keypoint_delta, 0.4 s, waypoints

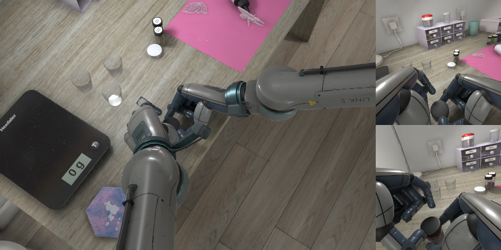R -49 726 314, -60 65 -46, -62 -2 79, 11, tips 14 21 122, 16 63 122, 7 32 70, -8 29 65, -17 31 57. L -48 695 309, 37 85 37, 68 1 -73, 23, tips 17 -18 106, 16 -77 105, 7 -34 81, -8 -30 73, -17 -31 64. Camera 745, -2 92 40, 100 2 0

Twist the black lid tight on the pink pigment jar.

R500500500493500508507501491t502523494i503483495m500500500r500500499l501500501 L498482485505489524489491520t500500500i500499500m500499505r499499504l499499504
